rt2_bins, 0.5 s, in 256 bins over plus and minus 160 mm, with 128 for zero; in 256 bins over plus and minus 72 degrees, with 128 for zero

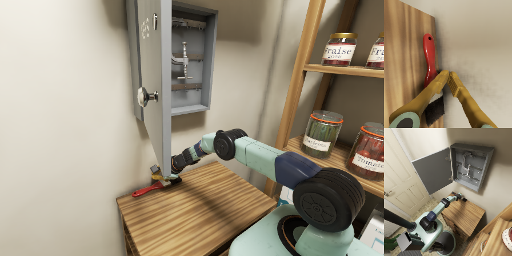R 598 79 1037, 68 30 -67, 73 -32 60, 0. Camera -4 343 1519, 75 -55 -38, -57 -82 5

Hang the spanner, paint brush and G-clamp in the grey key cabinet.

0 128 127 116 128 128 128 255
